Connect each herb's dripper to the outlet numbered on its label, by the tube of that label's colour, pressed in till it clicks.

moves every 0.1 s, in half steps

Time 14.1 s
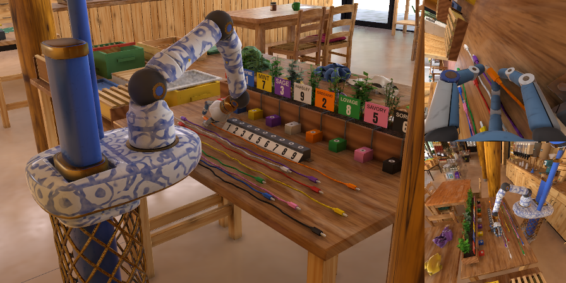C522 R491665714449554567533584457023t500470647i511508647m488508647e505559639

hold
Rt500504500i500498500m500498500
Rt500506500
Rt500506500
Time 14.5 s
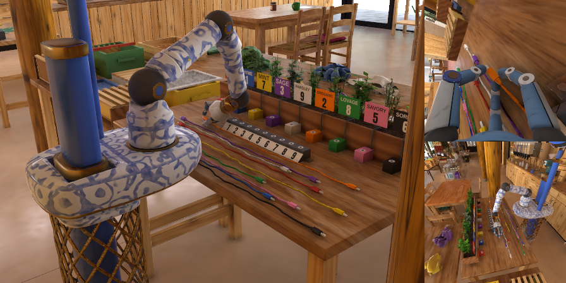C522 R491665714449555567533584456020t500474647i512507647m487507647e505559640

Rt500506499
Rt500506499
Rt500505500
Rt500504500
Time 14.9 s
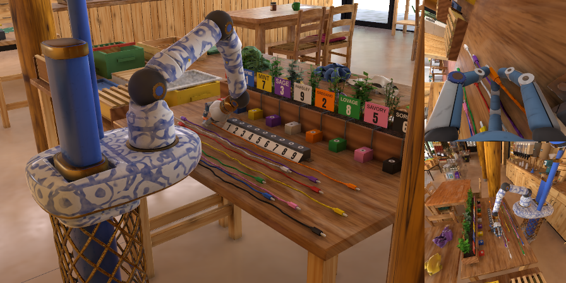C522 R491665714449555567533584456015t500481646i512507647m488507647e505559640

Rt500504500
Rt500505500
Rt500505500
Rt500501500i498498499m502499499
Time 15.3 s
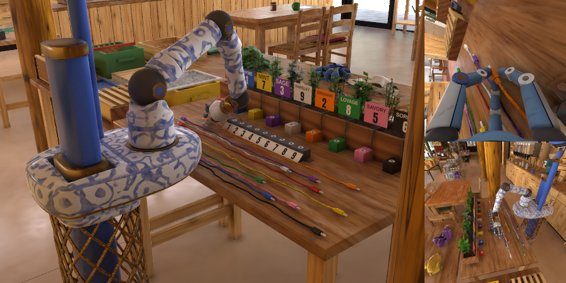C522 R491665714449555567533584456013t500485647i512507647m487507647e505559640

Rt500512493i481489488m519489488
Rt500524484i467481472m533481472
Rt500532476i461478459m539478459
R500498500i462479461m538479461
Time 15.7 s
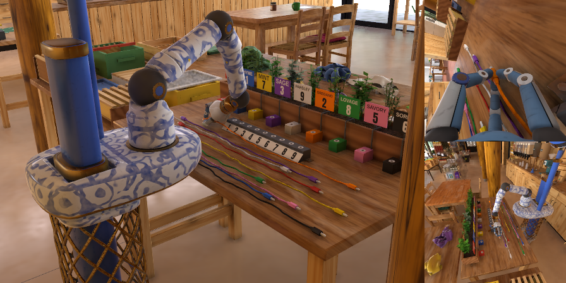C522 R491665714449555567533584456006t500487645i509505645m490505645e505559640

R500494500499500498500t500530478m538479462
R500488500497500497500t500529479
R500478500491500492500
R500468500484500487500
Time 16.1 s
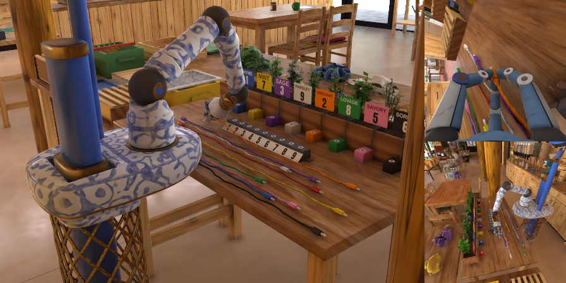C522 R491662714452560564536580453006t500488644i508505645m490505645e502556639

R498460501479500484500
R497454503477500483500
R500454503477500483500
R498460501480500486500
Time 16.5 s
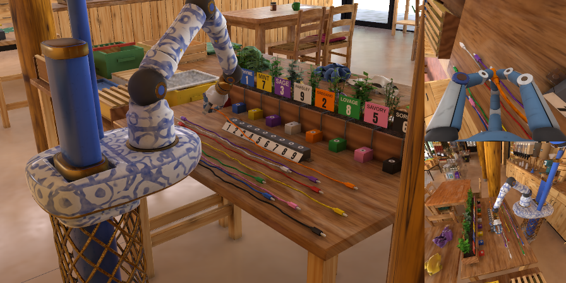C522 R491654714460574554545567441006t500488644i508505645m490505645e491544639

R498474501488500492500
hold
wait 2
R500500500
hold
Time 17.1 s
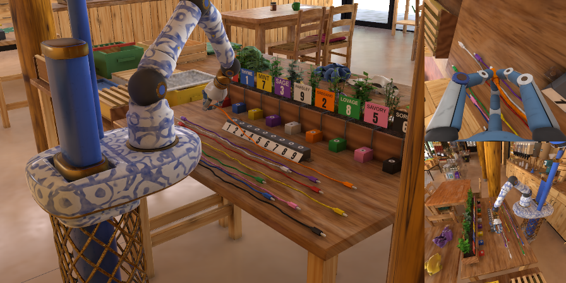C522 R491652714461577551546564438006t500488644i508505645m490505645e486541640

hold
Rm538480463
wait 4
R505490496496504495500
R512480492489508491500
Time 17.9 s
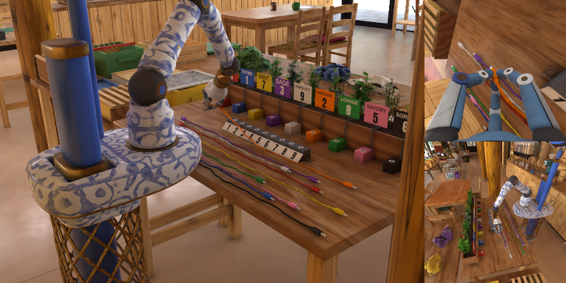C522 R492651714464579550546562436006t500488644i509505645m490505645e486540639

R518468487484510487500
R522464486480514486500
R529462485476518484500
R534462484474520482500
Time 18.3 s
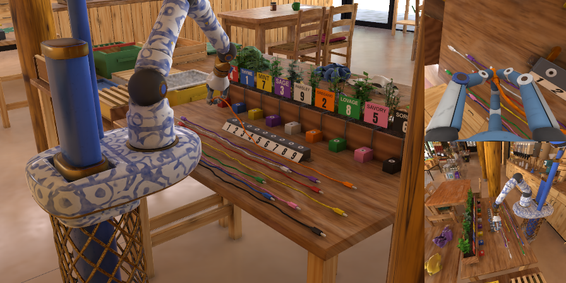C522 R498643710477589541544546423006t500488644i509505645m490505645e476534638

R539464485473520481500
R542470485472520482500
R545474485472520482500
R545476485472520482500
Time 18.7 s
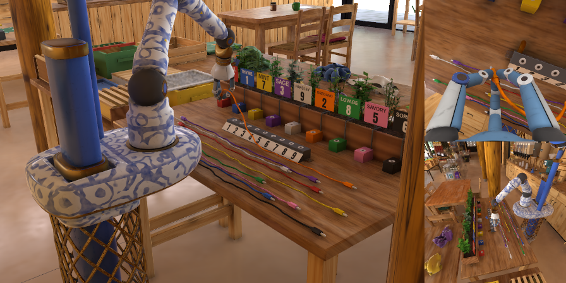C522 R506638707492596527537528411006t500488644i509505645m490505645e466532640

R548478485470522484500
R548480485470522484500
R548482485469520485500
R548482485469520485500
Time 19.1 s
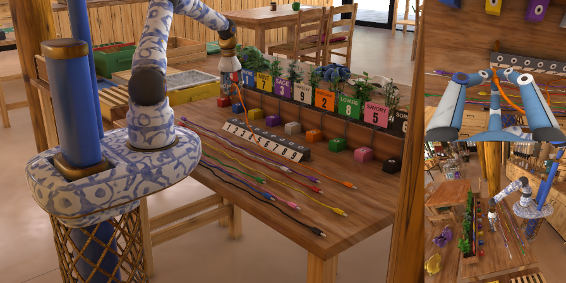C522 R518633703506600503523501403006t500488644i509505645m490505645e462538646

R551484485468520488500
R551492483470520489500i462480461m539481462
R549514477472518492500
R540540473476516497500
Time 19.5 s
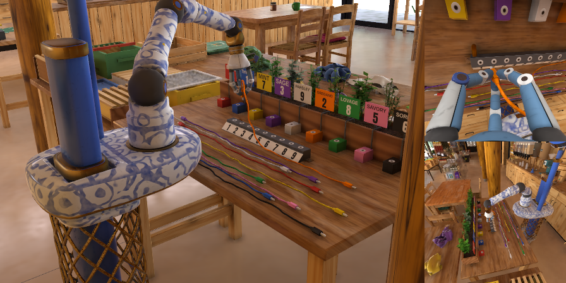C522 R528634698512597480509479403006t500488644i508506645m491506645e465549654

R521560472480512504500
R498566473487506509500
R482558476491504511500
R477542483492502509500
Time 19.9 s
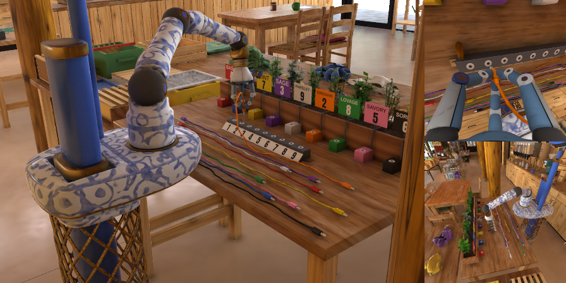C522 R527646692504595470505470405006t500488644i508506645m491506645e469558658

R487522490
R496506498500500503500
hold
hold
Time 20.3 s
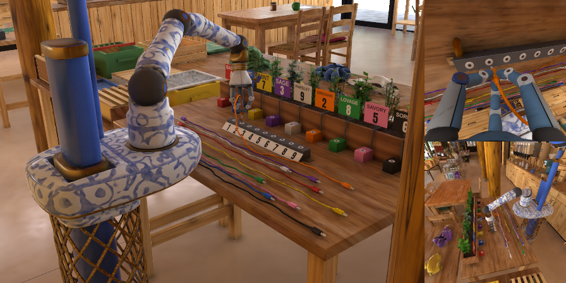C522 R526648692503595469506469405006t500488644i508506645m491506645e469559658

R501508502
R501516502
R503518500
R502516499
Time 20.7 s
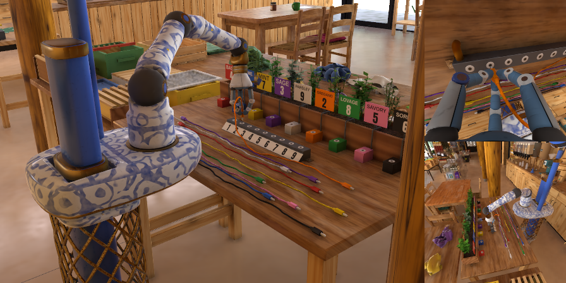C522 R526651692503595469506469405006t500488644i508506645m491506645e470561659

R499512498
R497508497
R497506497
R499506498
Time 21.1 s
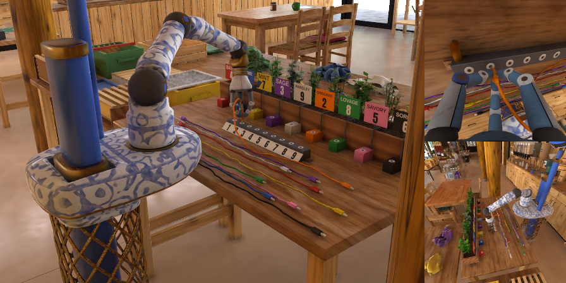C522 R526653691503595469506469405006t500488644i508506645m491506645e470561659

R500508500
R500510500
R500512500
R500512500
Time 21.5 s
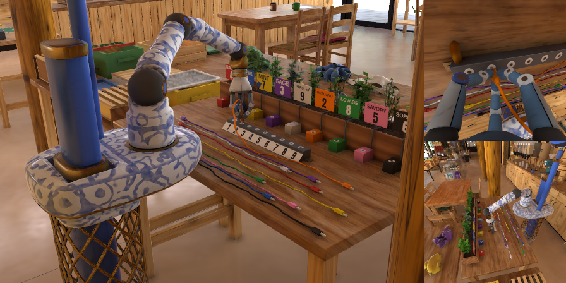C522 R526655691503595469506469405006t500489644i508506645m491506645e470562659

hold
Rt500527481m538480463
R500508500
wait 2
R501512502
R501518502
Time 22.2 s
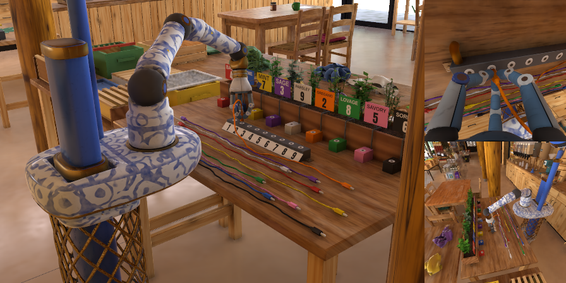C522 R526655691503595469506469405006t500489644i508506645m491506645e470563659

R501520502
R500518503
R500524503
R500528503t500527480i463477462m537477463
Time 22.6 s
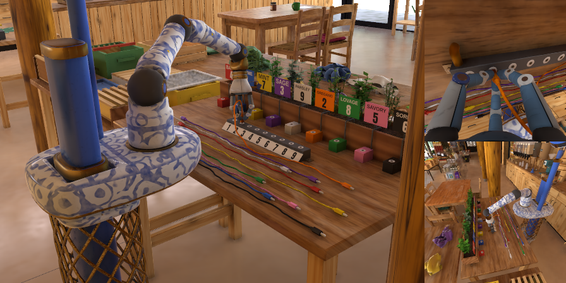C522 R526656692503595469506469405006t500489644i508507645m491507645e471564660

R500530503
R500532500
R500530500
hold
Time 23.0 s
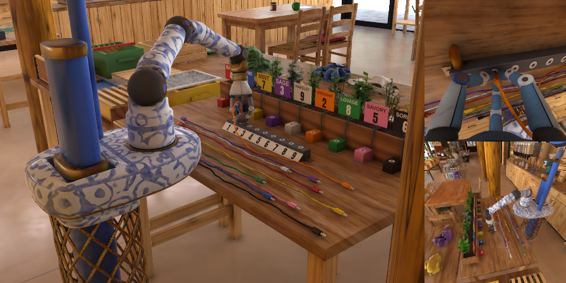C522 R526658692503595469506469405006t500491642i508508645m491509645e471565660

hold
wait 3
R500514500
R502506499
R502500499
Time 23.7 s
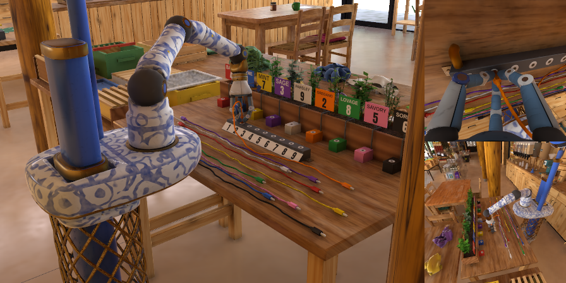C522 R526658692503595469506469405006t500491642i508508645m491508645e471565660

R500494497e493496501
R502494499
hold
hold
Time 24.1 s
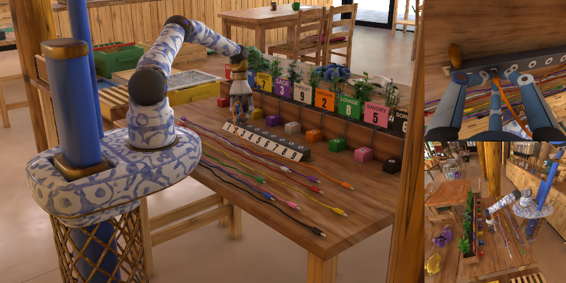C522 R526658692502595469506469405006t500490643i508507646m490507645e470564660

Rt500515491i478487484m522487484
Rt500501500i499500500m501500500
Rt500499500i501500500m499500500
Rt500499500i501501500m499501500
Rt500499499i501500499m499500499
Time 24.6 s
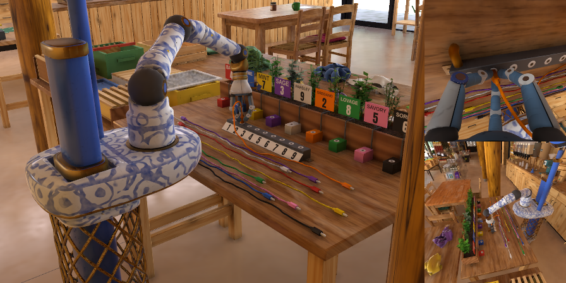C522 R526657692503595470506469405011t500487644i510508647m487508647e470564660

Rt500498499i502501499m499501499
Rt500489501i511505500m491505499
Rt500480502i516508500m484509499
Rt500477503i519510501m482510501
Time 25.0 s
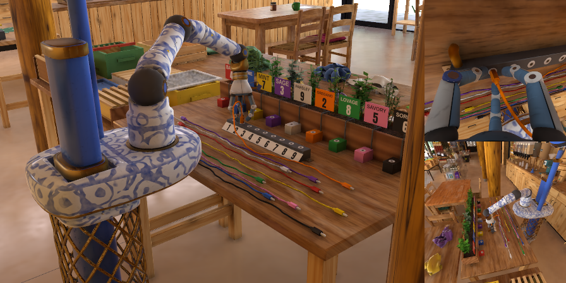C522 R526657692503595469506469405036t500473645i521513646m478514646e470564660

Rt500481502i517509501m484508501
Rt500486502
Rt500488502i506503500
Rt500488502
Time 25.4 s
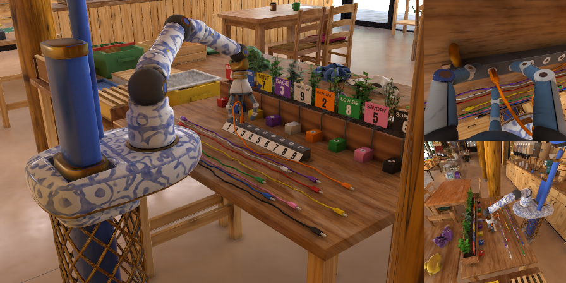C522 R526656691503595470506470405061t500464645i535520647m465520647e470564660

Rt500487502
Rt500486502
Rt500486502
R498492504502500499500t500486502
R498470510504500499500t500485502
R498440525511500501500t500499500
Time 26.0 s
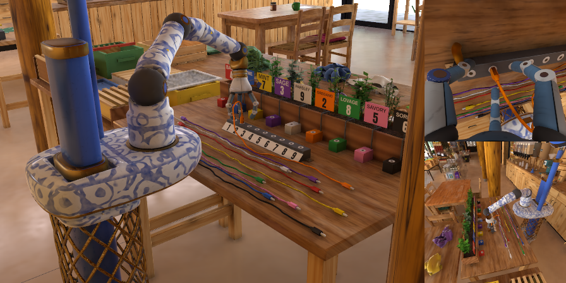C522 R526655692503596471506471404070t500452647i535520647m465520647e469561659

R497418545521500503500t500508500
R496400556527500503500t500510499
R496384556528500502500
R505380530523488502500
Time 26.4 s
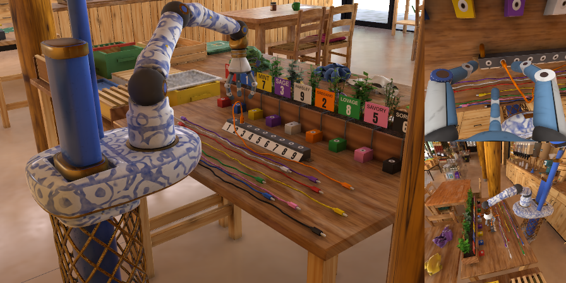C522 R525634703502599489506489401066t500458647i535520647m465520647e469551654

R519384492515464503500
R532410454508444503500t500501500
R541442431504434502500
R546474416500430500500
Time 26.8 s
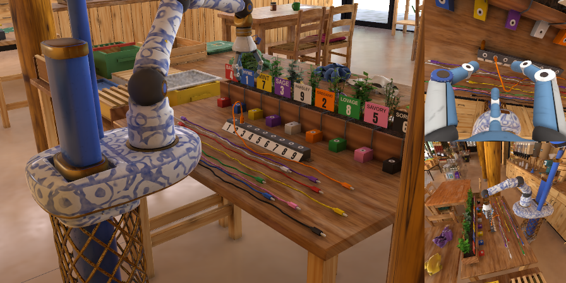C522 R531614697502600498540497409065t500459646i535520647m465520647e471537643

R550496407500428500500
R553510405500428500500
R554518401498428501500
R554524401498428501500e531480460
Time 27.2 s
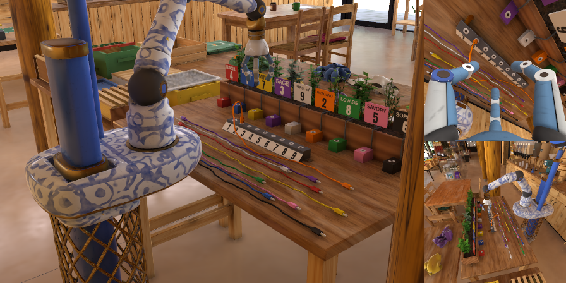C522 R542616677503600499581497441065t500459646i535520647m465520647e477529632

R556526399501428502500e534486460
R556526399501428502500e540490458
R556524399498428501500
R556524399498428501500
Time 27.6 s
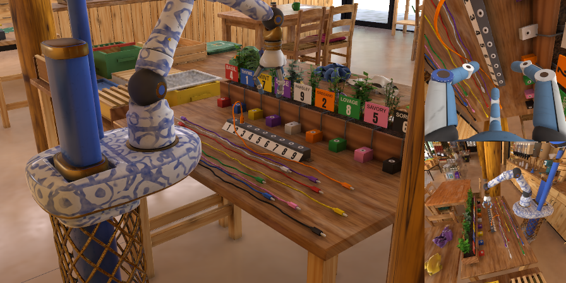C522 R553621655501600501599499490065t500459646i535520647m465520647e485526623

R554526401498428501500
R554526401500428500500
R554526401500428500500
R554524401498428501500
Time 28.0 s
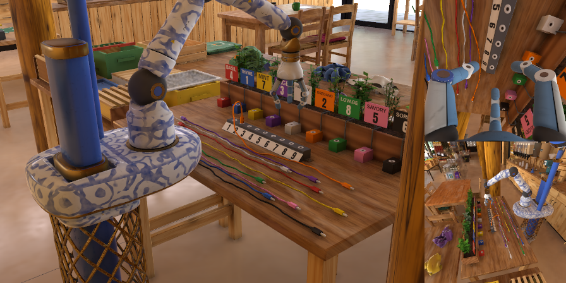C522 R565627634500600501591500541065t500459646i535520647m465520647e495527614

R554524401497428500500
R556526399497428500500
R556526399499428498500
R554526401500428500500
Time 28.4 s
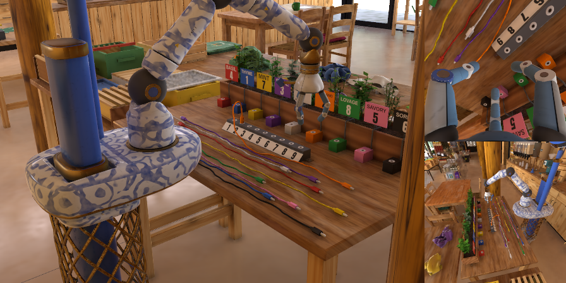C522 R575632615499600500563501577065t500459646i535520647m465520647e506531604

R554524401497428500500
R554526401497428500500
R554526403499428498500
R553532405499428498500
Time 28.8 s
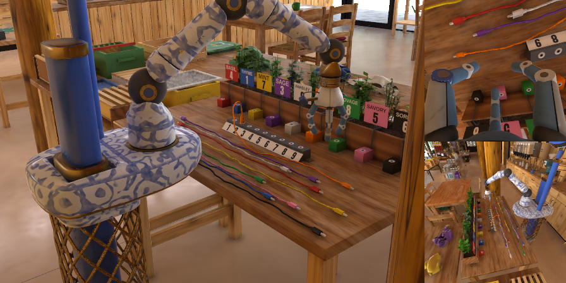C522 R588638592499600498510502600065t500459646i535520647m465520647e516538591

R550542407499428498500
R543554421497432497500
R535562436497438497500
R526560454500448497500
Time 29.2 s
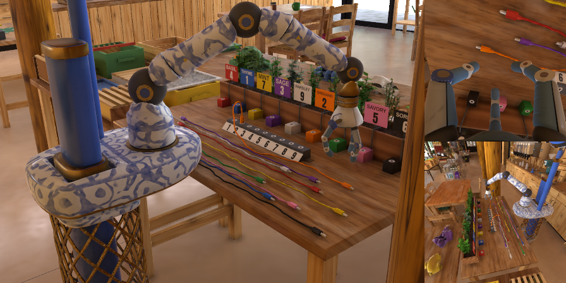C522 R597648574501600497461503592065t500459646i535520647m465520647e524549580

R518552466500460497500
R510534481499476498500
R505514493499490498500
hold
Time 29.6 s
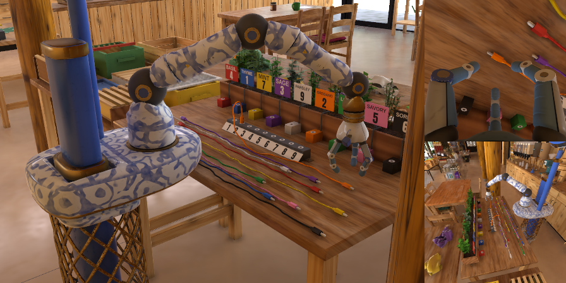C522 R599656570502600497443503582065t500459646i535520647m465520647e527555576

hold
hold
Rt500510500i487492501m512493501
hold
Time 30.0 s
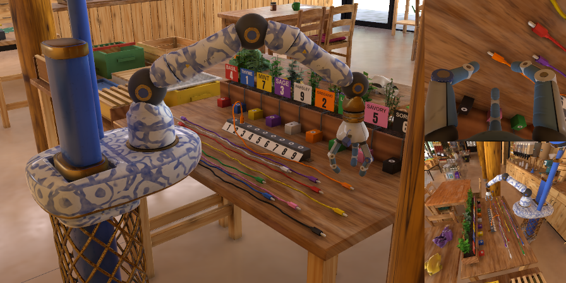C522 R600656569502600497444503582061t500461646i533519647m467519647e527555576

Ri487492500m513493500
Ri489494499m511494499
Rt500501500i493496499
hold
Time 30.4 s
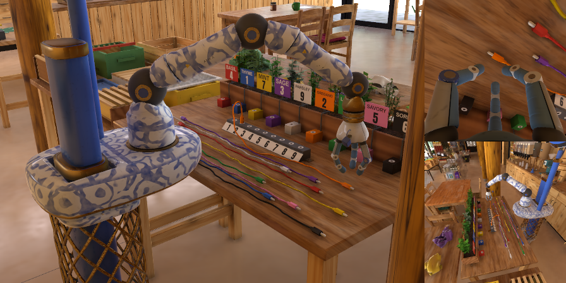C522 R599656569502600497444503583033t500469646i518511647m481511647e527554576

hold
Rm501499500
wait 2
R492514497
R485530492e503502503
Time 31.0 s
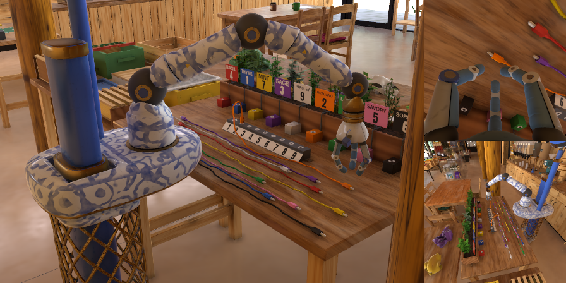C522 R599656569502600497444503583030t500469646i517510647m483510647e527555576

R482536489500502500500
R484534490
R489528494500502500500
R496520498
